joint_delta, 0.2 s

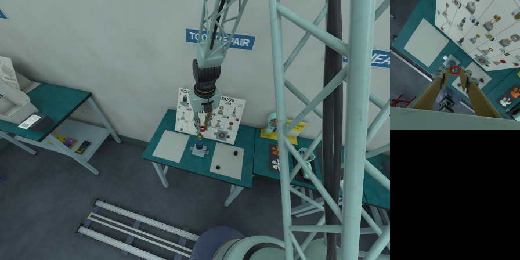R joints -33 35 123 -1 22 0, 559 344 220, 0 0 -100, 55 -84 0, 32. Torso joints 225. Camera 51 232 864, 58 18 -79, 29 -96 0

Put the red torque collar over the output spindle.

R493495508503501410489
